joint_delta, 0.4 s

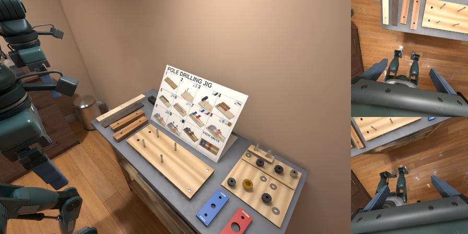R joints 2 121 30 122 -47 96 -137, 290 -298 357, 0 0 -100, 0 -100 0, 110. L joints 122 17 -86 97 -58 98 -96, 352 7 356, 0 0 -100, 0 -100 0, 110. Torso joints 413. Base. Camera 349 -594 618, 48 58 -66, 75 -66 -2

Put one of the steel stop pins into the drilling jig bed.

R499500499499499500499500 L500499500499500500499500 B514470526
